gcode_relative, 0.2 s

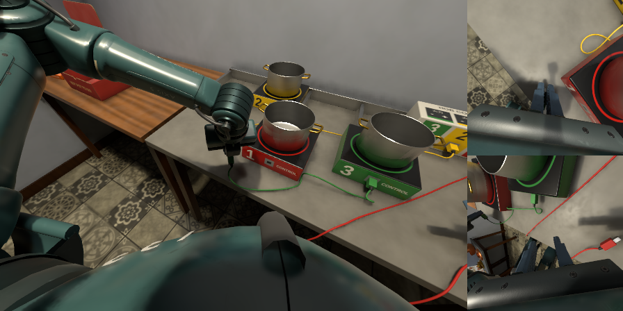R 325 -394 134, 10 57 -81, 7 -82 -57, 34. L 433 94 78, 37 13 -92, 36 -93 1, 7. Base. Head 11 49. Camera 106 16 436, 65 13 -75, 20 -98 0

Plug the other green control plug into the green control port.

T1 G91 G1 X3.6 Y29.8 Z8.0 A0.4 B-10.5 C6.3 S33.8
T2 G91 G1 X-29.7 Y-35.0 Z-0.1 A1.1 B-1.4 C-2.1 S0.1
